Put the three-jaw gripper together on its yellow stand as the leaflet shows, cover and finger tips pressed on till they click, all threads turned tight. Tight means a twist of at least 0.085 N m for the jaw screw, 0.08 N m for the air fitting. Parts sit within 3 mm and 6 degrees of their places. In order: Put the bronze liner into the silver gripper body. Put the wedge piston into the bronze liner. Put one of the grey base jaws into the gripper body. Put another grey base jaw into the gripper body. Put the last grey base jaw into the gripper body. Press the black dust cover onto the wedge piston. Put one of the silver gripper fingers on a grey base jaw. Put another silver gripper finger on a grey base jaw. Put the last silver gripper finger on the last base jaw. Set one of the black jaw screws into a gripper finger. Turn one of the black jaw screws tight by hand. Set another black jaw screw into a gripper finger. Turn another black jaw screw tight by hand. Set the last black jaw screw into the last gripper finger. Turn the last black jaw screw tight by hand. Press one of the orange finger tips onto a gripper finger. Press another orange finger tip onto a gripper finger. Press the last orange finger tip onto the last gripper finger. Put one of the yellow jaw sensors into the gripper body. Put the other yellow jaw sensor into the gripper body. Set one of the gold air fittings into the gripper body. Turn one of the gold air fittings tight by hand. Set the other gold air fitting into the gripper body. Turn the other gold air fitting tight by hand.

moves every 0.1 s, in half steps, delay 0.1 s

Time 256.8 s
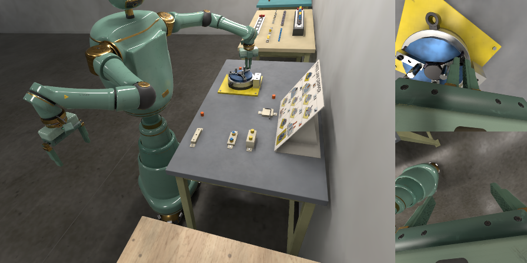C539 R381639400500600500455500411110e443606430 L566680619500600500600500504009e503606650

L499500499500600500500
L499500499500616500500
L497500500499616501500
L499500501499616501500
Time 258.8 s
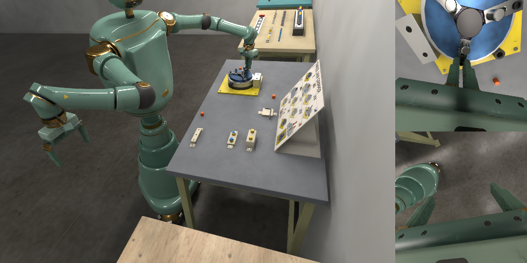C539 R381639400500600500455500411110e443606431 L566680619500600500446500584009e502611650

L500502500500618500500
L500502500500618500500
L500502500500602500510
L500502500500518500507
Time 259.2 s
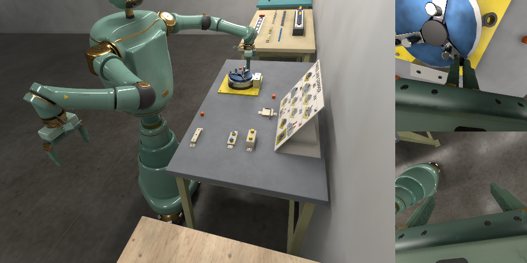C539 R381639400500600500455500411110e443606430 L566680619501600500541500591009e501612650

L500502500500428500500
L500498500500390500500
L499498499500382500500
L499498499500382500500
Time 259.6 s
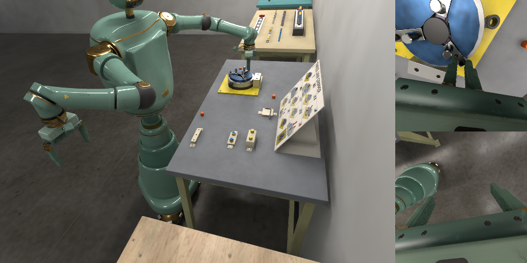C539 R381639400499600500455500411110e443606430 L566681619500600500503500600016e502612650

L500498500500382500500e503490500
L499498501501384499500
L499500501501384499500
L500500500500382500500
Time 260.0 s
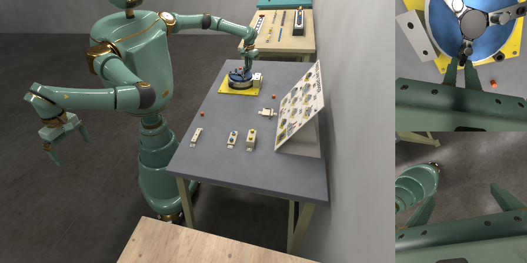C539 R381639400499600500455500411110e443606430 L566681619500600500417500556016e502610650

L500500500500382500500
L500500500500384500500
L499498501500384500500
L497498500500384500500
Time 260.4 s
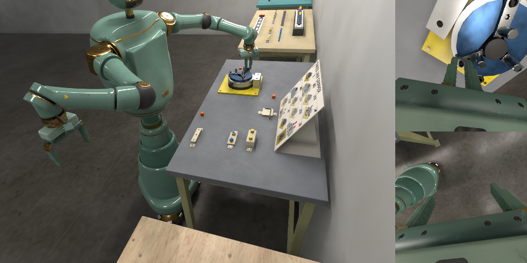C539 R381639400499600500455500411110e443606430 L566681619500600500402500481016e502610650

L497500500500384500500
L500500500500382500500
L500498500500382500500e504490498
L499498499500382500500
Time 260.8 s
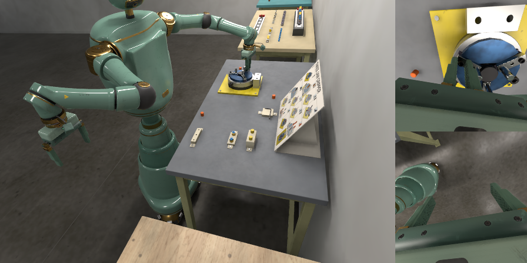C539 R381639400500600500455500411110e443606430 L566681619500600500464500407016e503608650

L499498499500384500500
L499500501500384500500
L500500500500382500500
L500500500500382500500
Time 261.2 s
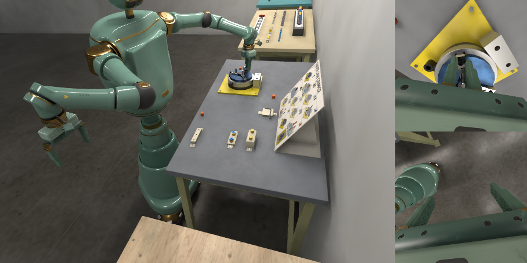C539 R381639400500600500455500411110e443606430 L566681619500600500551500414016e503608650

L499500499501384499500
L499498501501384499500
L499498501500390500500
L500498500500432500500
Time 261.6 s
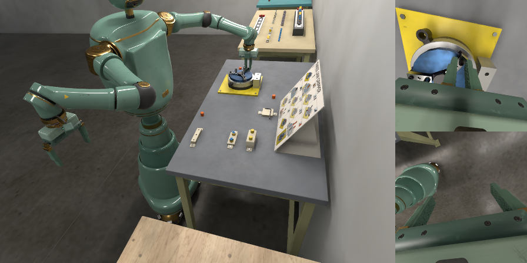C539 R381639400500600500455500411110e443606430 L566681619500600500597500474016e503607650

hold
L500500500500498500500
hold
L497500500500508500485
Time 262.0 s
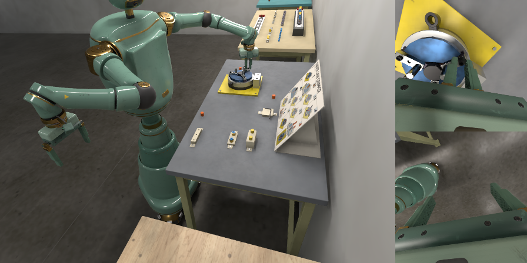C539 R381639400500600500455500411110e443606430 L566681619500600500600500504016e503607650

L499500499500550500500
L500498500500594500500
L500498500499614499500e503496500
L500500500497618500500
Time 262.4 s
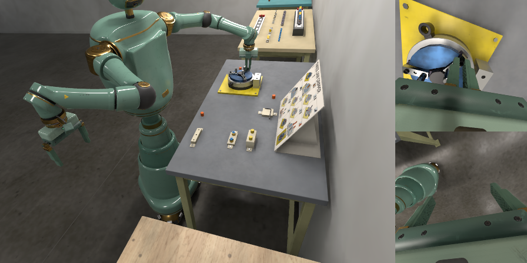C539 R381639400500600500455500411110e443606430 L566681619500600500591500458009e503607650

L500498500500618500500
L500498500500616500500
L500498500500616500500
L500498500500616500500
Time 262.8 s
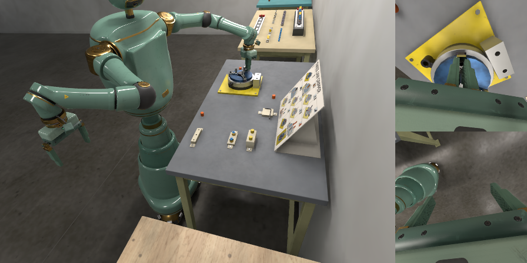C539 R381639400500600500455500411110e443606430 L566681619500600500534500406009e503607650

L500498500500616500500
L500498500499618501500
L499498499499618501500
L499498499500616500500
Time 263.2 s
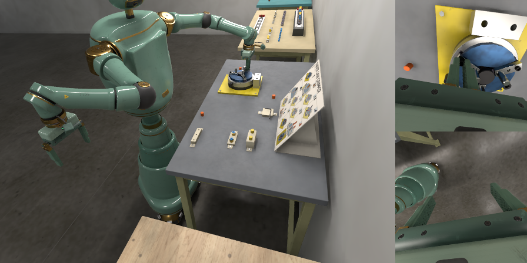C539 R381639400500600500455500411110e443606430 L566681619499600500438500421009e502609650

L500498497500616500500
L501498499500618500500
L500498500497618500500
L500498500497616500500e497498503
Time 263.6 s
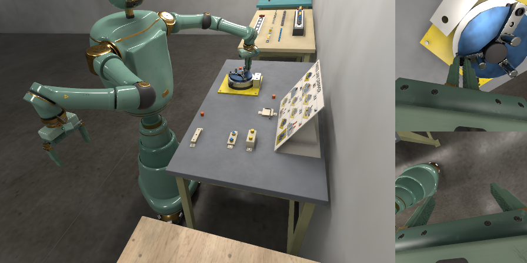C539 R381639400500600500455500411110e443606430 L566681619500600501400500499009e502610650

L500498500500616500500
L499498499500616500500
L499498499500618500500
L500498500499618499500
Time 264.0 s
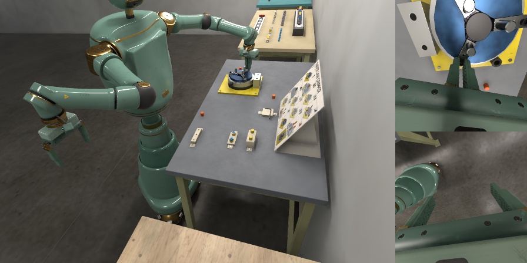C539 R381639400499600500455500411110e443606430 L566681619500600500428499570009e502610650

L500498500500616500500
L500498500500616500500
L500498500499618501500e500498500
L499498501499600501510
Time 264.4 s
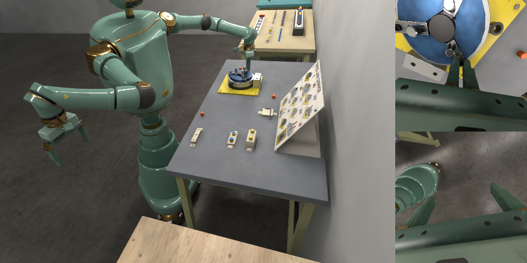C539 R381639400500600500455500411110e443606430 L566681619500600500521500598009e502611650

L499498501500516500507
L500498500500430500500
L500500500500390500500
L499500499501382499500
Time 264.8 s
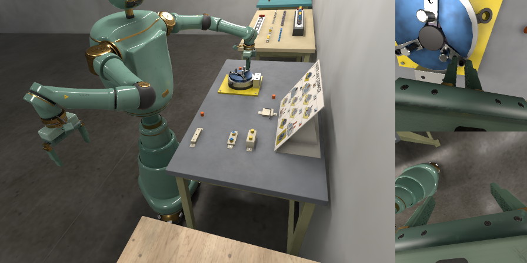C539 R381639400500600500455500411110e443606430 L566681619500600500526500597016e502611650

L497498500501382499500
L499498501500382500500
L499500501500382500500
L500500500500384500500
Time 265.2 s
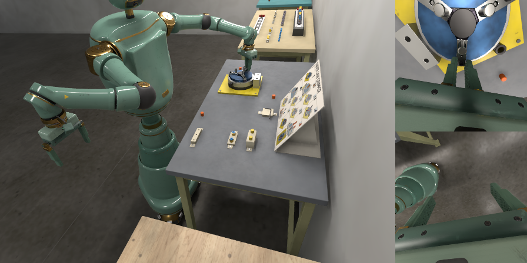C539 R381639400500600500455500411110e443606430 L566681619500600500431500573016e502611650

L500498500500384500500
L499498499500382500500
L499500499501384499500e503490500
L499500501500384500500
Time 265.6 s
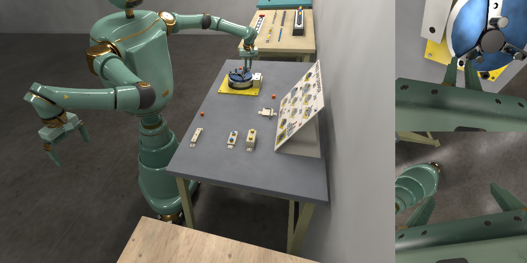C539 R381639400500600500455500411110e443606430 L565681619500600500400500492016e502609650

L499498501500382500500
L499500499500382500500
L499500499500384500500
L499498499500384500500
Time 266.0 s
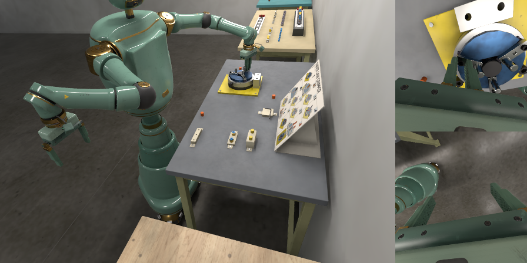C539 R381639400500600500455500411110e443606430 L565681619500600500444500417016e502609650

L500498500500384500500
L500500500500384500500
L500500500500382500500
L500498500500382500500
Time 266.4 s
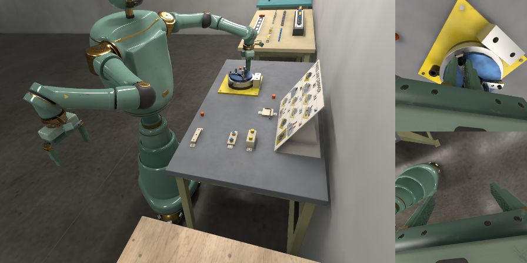C539 R381639400500600500455500411110e443606430 L565681619500600500519500402016e502608650

L497498500500384500500
L497500500500384500500e501490501
L500500500501382499500
L500498500501392499500
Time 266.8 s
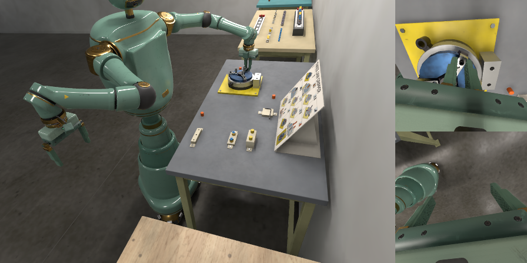C539 R381639400500600500455500411110e443606430 L565681619500600500593500464016e503607650

L499498501500434500500
L499498501500478500500
L500500500500496500500
L500500500
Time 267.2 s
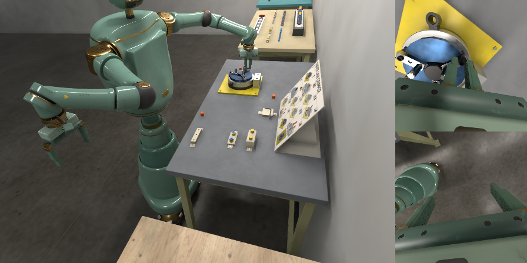C539 R381639400500600500455500411110e443606430 L565681619500600500600500505016e503606650

L500500500500508500485
L499498501500550500500
L497500500500596500500
L500500500500614500500
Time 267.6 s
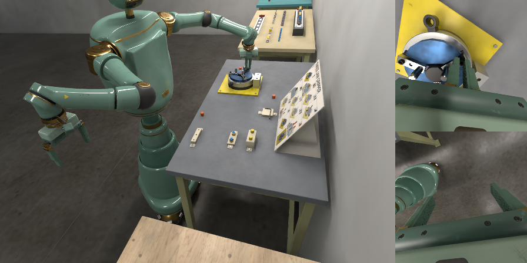C539 R381639400499600500455500411110e443606430 L565681619500600500598500478009e503607650

L500498500499616501500
L500498500499618501500
L500498500500618500500
L500498500500616500500
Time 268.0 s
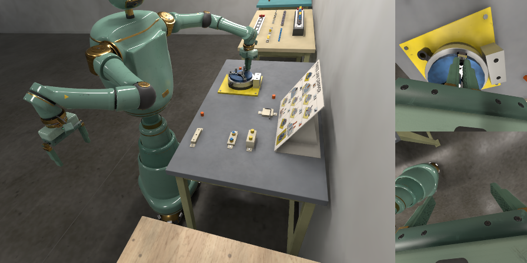C539 R381639400499600500455500411110e443606430 L565681619500600500554500416009e502608650

L499498499499616501500e500498500
L499498499499616501500
L500498497499618501500
L500498497500618500500
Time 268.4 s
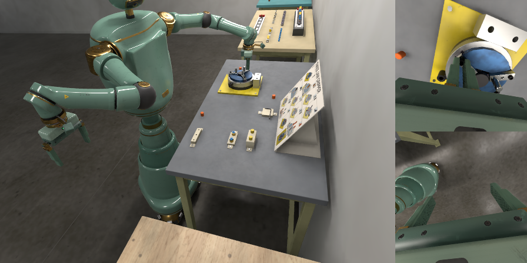C539 R381639400499600500455500411110e443606430 L565681619499600500458500409009e502609650

L500498497499616499500
L500498497497616500500
L500498497499618501500
L500498497500618500500
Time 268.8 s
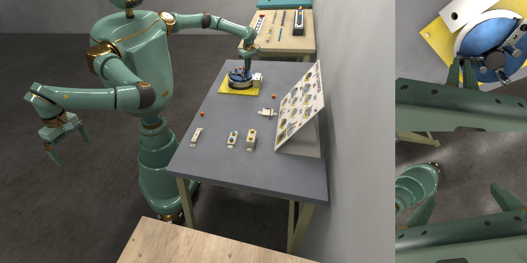C539 R381639400500600500455500411110e443606430 L565681619500600500406500466009e502609650

L500498497499616499500
L499498499499616501500
L499498499499618501500e500498500
L499498499500618500500
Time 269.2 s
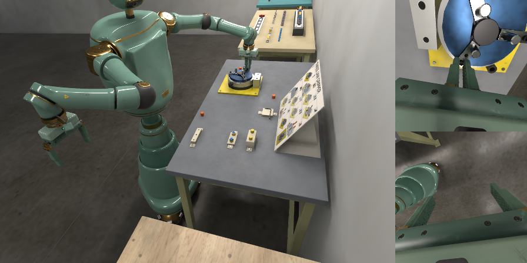C539 R381639400499600500455500411110e443606430 L565681619500600501421499561009e502610650

L499498499499618499500
L499498499499618501500
L499498499499616501500
L499498501500616500500
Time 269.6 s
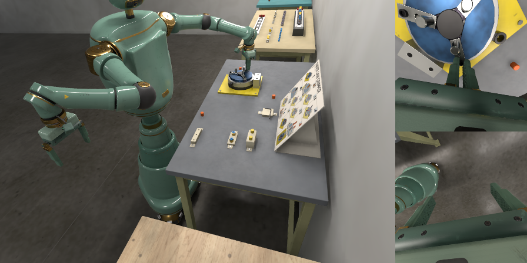C539 R381639400500600500455500411110e443606430 L565681619500600500488500599009e502611650

L499498501500600500510
L499498501500518500507
L500498500500428500500
L500500500500390500500
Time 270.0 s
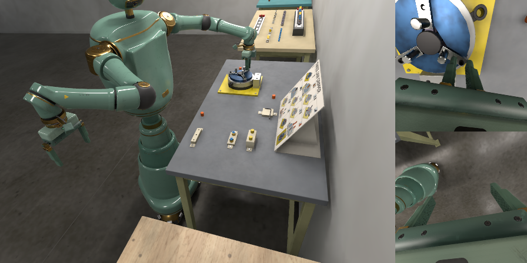C539 R381639400500600500455500411110e443606430 L565681619500600500544499590016e501612650

L499500499500384500500e501490501
L497500500500382500500
L499498501500382500500
L500498500500384500500
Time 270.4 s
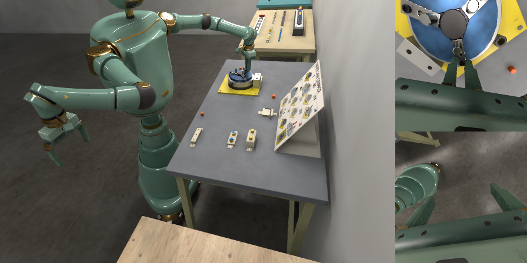C539 R381639400499600500455500411110e443606430 L565681619500600500450500586016e502610650

L500498500501382499500
L500500500501382499500
L499500501500384500500
L499500501500384500500
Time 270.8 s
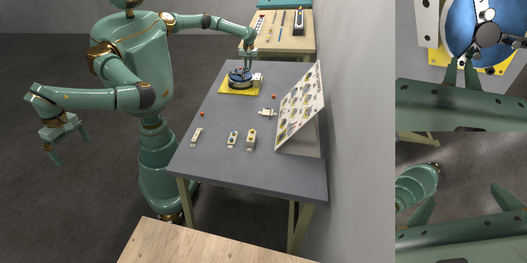C539 R381639400500600500455500411110e443606430 L565681619500600500401500514016e502610650

L500498500500382500500
L499498499500384500500
L499500499500384500500e504490498
L500500500500382500500
